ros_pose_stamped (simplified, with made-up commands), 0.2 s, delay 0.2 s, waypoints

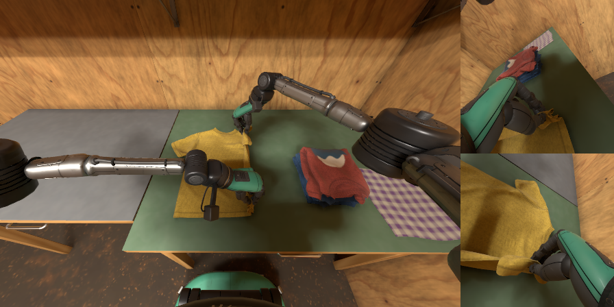R 639 -59 887, -1 -19 -98, 36 92 -18, 0, tips 15 39 125, 21 53 126, 4 53 125, -13 47 122, -27 49 109. L 351 -71 854, 0 -23 -97, -16 96 -22, 0, tips 15 -33 124, 21 -47 125, 8 -47 125, -12 -47 122, -27 -49 110. Base. Head 0 40. Camera 139 0 1294, 68 0 -74, 0 -100 0
right_pose: {position: {x: 0.6391, y: -0.0586, z: 0.8871}, orientation: {x: 0.182, y: 0.979, z: -0.093, w: 0.013}}
right_gripper: {position: 0.0000}
right_thumb: {thumb_x: 0.0147, thumb_y: 0.0389, thumb_z: 0.1254}
right_index: {index_x: 0.0210, index_y: 0.0533, index_z: 0.1265}
right_middle: {middle_x: 0.0041, middle_y: 0.0535, middle_z: 0.1255}
right_ring: {ring_x: -0.0128, ring_y: 0.0469, ring_z: 0.1215}
right_little: {little_x: -0.0272, little_y: 0.0487, little_z: 0.1090}
left_pose: {position: {x: 0.3507, y: -0.0712, z: 0.8542}, orientation: {x: 0.082, y: -0.990, z: 0.114, w: 0.012}}
left_gripper: {position: 0.0000}
left_thumb: {thumb_x: 0.0149, thumb_y: -0.0332, thumb_z: 0.1238}
left_index: {index_x: 0.0210, index_y: -0.0471, index_z: 0.1246}
left_middle: {middle_x: 0.0076, middle_y: -0.0468, middle_z: 0.1248}
left_ring: {ring_x: -0.0123, ring_y: -0.0467, ring_z: 0.1218}
left_little: {little_x: -0.0272, little_y: -0.0486, little_z: 0.1096}
base: {forward: 0.0000, left: 0.0000, turn_left: 0.000}
head: {pan: 0.001, tilt: 0.701}

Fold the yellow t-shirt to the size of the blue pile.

right_pose: {position: {x: 0.6388, y: -0.0079, z: 0.8675}, orientation: {x: 0.181, y: 0.974, z: -0.138, w: 0.025}}
right_thumb: {thumb_x: 0.0189, thumb_y: 0.0734, thumb_z: 0.1086}
right_index: {index_x: 0.0192, index_y: 0.0328, index_z: 0.1174}
right_middle: {middle_x: 0.0047, middle_y: 0.0441, middle_z: 0.1208}
right_ring: {ring_x: -0.0128, ring_y: 0.0467, ring_z: 0.1215}
right_little: {little_x: -0.0271, little_y: 0.0487, little_z: 0.1090}
left_pose: {position: {x: 0.3506, y: -0.0453, z: 0.8452}, orientation: {x: 0.081, y: -0.980, z: 0.180, w: 0.019}}
left_thumb: {thumb_x: 0.0185, thumb_y: -0.0626, thumb_z: 0.1112}
left_index: {index_x: 0.0188, index_y: -0.0305, index_z: 0.1167}
left_middle: {middle_x: 0.0052, middle_y: -0.0386, middle_z: 0.1202}
left_ring: {ring_x: -0.0123, ring_y: -0.0466, ring_z: 0.1218}
base: {forward: 0.0004, left: -0.0003, turn_left: 0.000}
